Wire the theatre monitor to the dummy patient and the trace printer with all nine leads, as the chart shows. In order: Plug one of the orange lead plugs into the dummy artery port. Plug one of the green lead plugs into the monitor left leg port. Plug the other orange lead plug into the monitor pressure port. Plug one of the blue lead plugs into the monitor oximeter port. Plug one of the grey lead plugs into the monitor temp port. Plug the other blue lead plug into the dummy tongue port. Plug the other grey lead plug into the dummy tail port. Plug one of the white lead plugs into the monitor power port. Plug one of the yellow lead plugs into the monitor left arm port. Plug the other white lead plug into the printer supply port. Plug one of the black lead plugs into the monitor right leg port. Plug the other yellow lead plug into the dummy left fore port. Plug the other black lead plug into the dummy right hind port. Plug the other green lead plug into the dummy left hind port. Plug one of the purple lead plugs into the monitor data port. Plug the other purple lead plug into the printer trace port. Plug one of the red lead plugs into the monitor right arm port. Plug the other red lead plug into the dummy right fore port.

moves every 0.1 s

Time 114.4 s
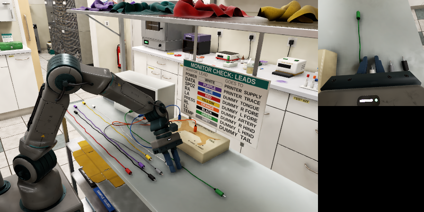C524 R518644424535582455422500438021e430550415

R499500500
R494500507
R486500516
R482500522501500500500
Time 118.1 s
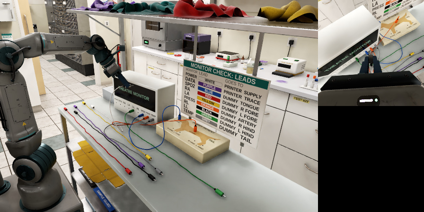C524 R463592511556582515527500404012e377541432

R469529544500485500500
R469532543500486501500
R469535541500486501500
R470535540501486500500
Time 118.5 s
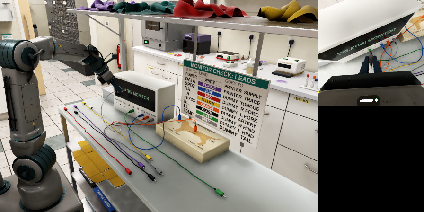C524 R450605529551582526545500411012e389540432

R470536539501487500500
R471538539501487500500
R471541538500487500500
R473541536500487500500
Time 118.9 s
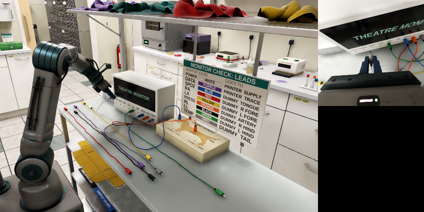C524 R440619542547582534559500419012e412544438

R477538532500489500500
R482534528500491500500
R488526521500493500500
R495517515501495501500
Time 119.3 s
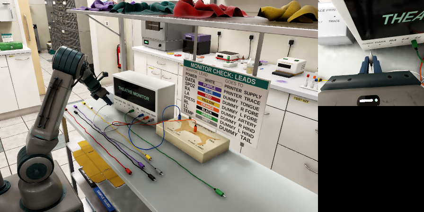C524 R431634555541582539570499428012e421550451

R499508507
R500502502500499500500
hold
hold
hold
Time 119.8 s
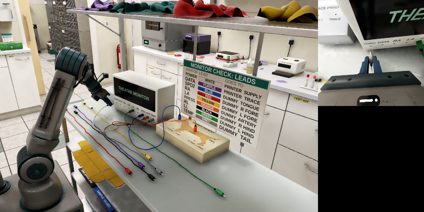C524 R431635556541582540571500429012e423551453

hold
R501500500
R503500501
R505499502500499501500e507504500
R506499503500498501500
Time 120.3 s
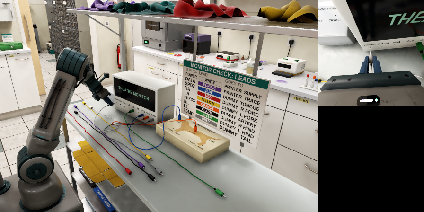C524 R433635556540582541571500430012e424552453

R506499503499498501500
R504500503
R504500504
R504500504
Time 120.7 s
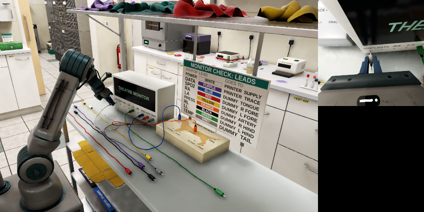C524 R435635558539583540572500431012e426553453

R504500505
R504500504
R506500504
R506500505
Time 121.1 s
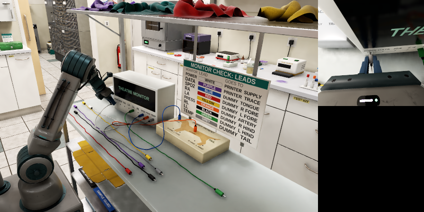C524 R436635559538583540572500431012e427554454

R507500506
R507500506
R508500507
R509500508
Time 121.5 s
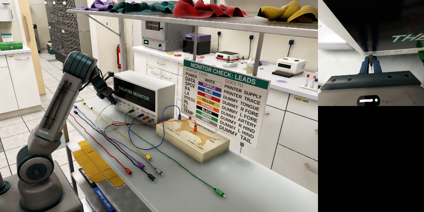C524 R437635561538584540572500431012e428555456

R499500499500500500500
R498500497501500500500
hold
R499500497
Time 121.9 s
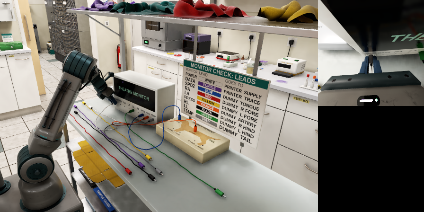C524 R437635561538583541573501431012e428555455

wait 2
R500500498
R500500499500500499500
R501500499
R501499499500501500500
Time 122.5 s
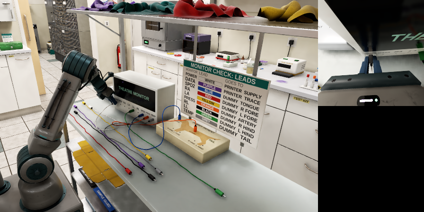C524 R437635561539582541573500431012e427555455

hold
hold
R500500498
hold
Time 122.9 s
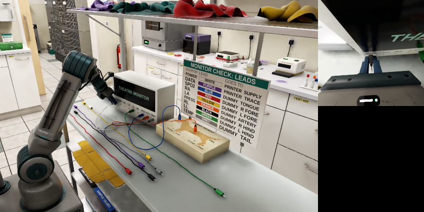C524 R437635561538583541572501431012e428555455

hold
R498499495
R496500493
R494500491
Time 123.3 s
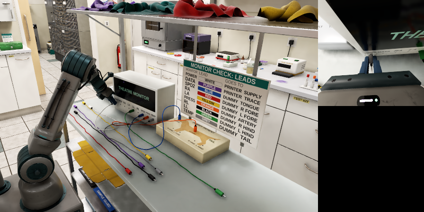C524 R436635560539582542573501431012e427554454

R493500491
R495500492
R496500493
R495499494
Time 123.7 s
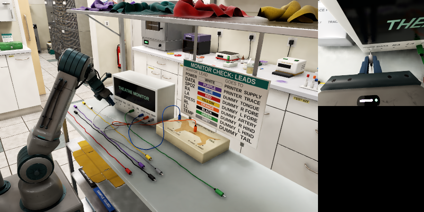C524 R434635557539583541572501431012e425553453

R495499495
R497500497
hold
R499500500
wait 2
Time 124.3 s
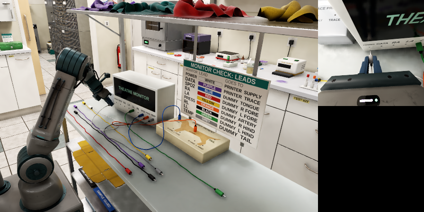C524 R433635556539583541572500431012e424552452

R498494494500502499500
R499486487500505499500
R505475479500507499500e484488479
R514468474500509500500e482486472
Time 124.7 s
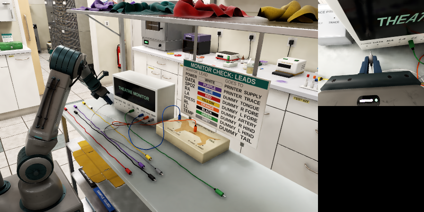C524 R433629552542582539568500427012e419549447

R523463468500511500500e476485468
R526460465500512500500
R528459464500513500500
R529460463500513500500
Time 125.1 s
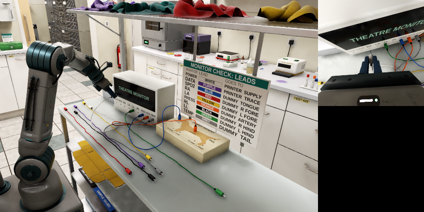C524 R443614538547582532556500417012e407542435

R529462461499513500500
R530465460499513500500
R530466460500514500500
R531467458500514500500
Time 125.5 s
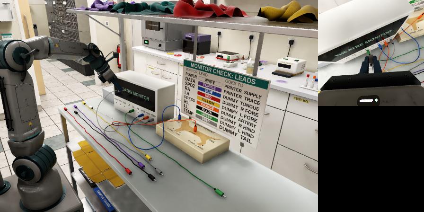C524 R455599522552582522539500408012e382541433

R532469455500515500500
R533473454500515500500
R533477453500516500500
R534481451499517500500
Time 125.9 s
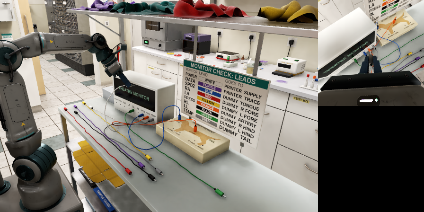C524 R468588504555582512520500402012e375541432

R534486449499518500500e500500504
R534492448500519500500
R534498447500520499500
R533504447500521499500
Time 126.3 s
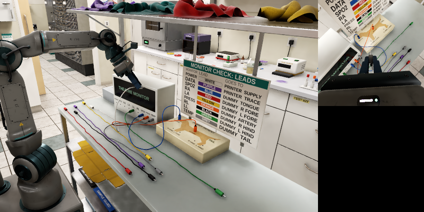C524 R482584483557582497494500400012e377541433

R532512448499521500500
R530519450499521500500
R529526452500520500500
R526531454500520499500
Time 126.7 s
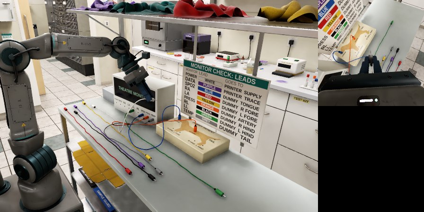C524 R494591462553583480465500406012e385540432

R524537457500520500500
R521542460499519500500
R519546464500518500500
R517547467500517499500
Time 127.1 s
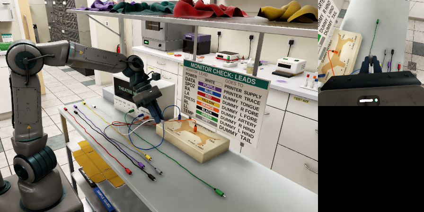C524 R503608446546582467442500419012e399541426

R515550471500515500500
R513552475500514500500
R509547482500511500500e537510486
R506540488500508500500e531510488
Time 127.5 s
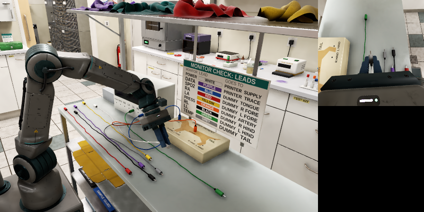C524 R508626436539582459428500431012e415544420

R504535490500506500500e527510491
R504532491500505500500
R503521494499504500500
hold
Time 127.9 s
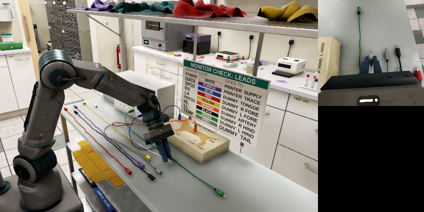C524 R510640432535582455422500437012e425548417

R500500500500500500500
hold
hold
hold
R499501500
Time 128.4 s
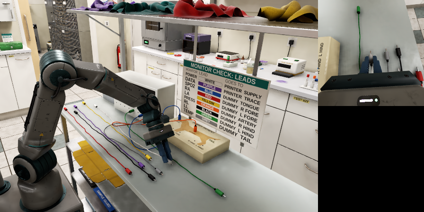C524 R510640432535582455422500438012e425548417

R500504500500500499500
R500505500
R501506500
R500506500
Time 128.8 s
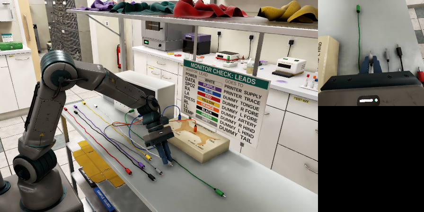C524 R510642432536582455422500438012e426548417

R500506500
R500506500
R500506500
R500506500
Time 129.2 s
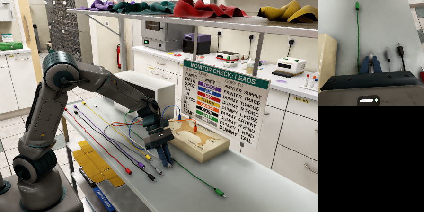C524 R510644432536582455422500438012e427548417

R500500500
hold
hold
hold
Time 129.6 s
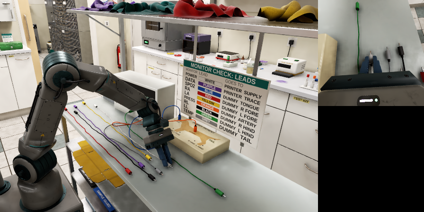C524 R510644432536582455422500437012e427548417

hold
hold
R500500500500500500510
R500500500500500500507
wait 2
R499499499
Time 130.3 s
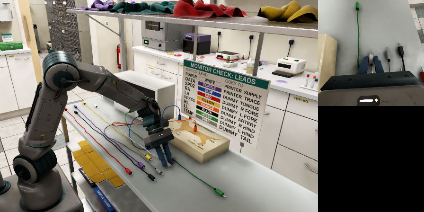C524 R510644432536582455422500437019e427548417

R495492495498500498500
R488485489496500497500
R480480483493501494500
R477482480491501493500
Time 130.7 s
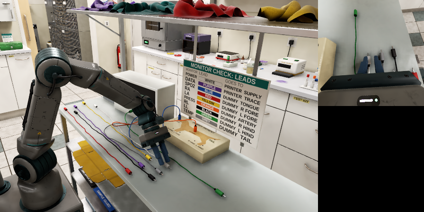C524 R506640428539578451422500438019e419545419

R483491482492501494500
R491502486494500496500
R498506492
R499503497499500499500
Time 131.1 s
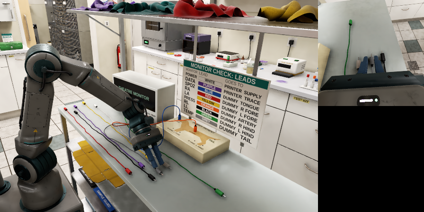C524 R501638422544571445422500438019e413543421

hold
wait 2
R501502500500499500500
R501504499
R501506498500499501500
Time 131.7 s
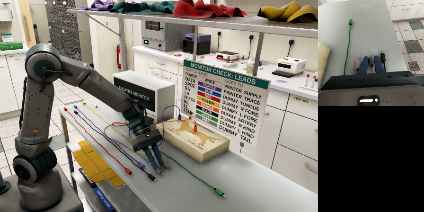C524 R501639422545571445422501437019e414543421

R500506499500499501500
R500507500
R499507500
R500506500
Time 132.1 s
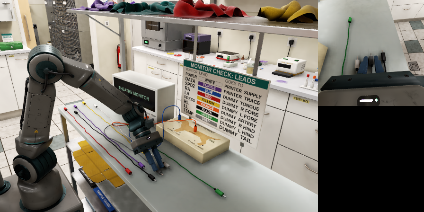C524 R501642422544571446423500437019e416544420

R500506500
R500506500
R500506500
R500506500
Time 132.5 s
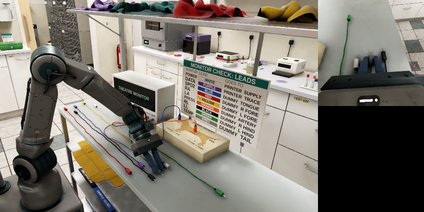C524 R501644422545571445423500437019e417545420

R500500500
hold
hold
hold
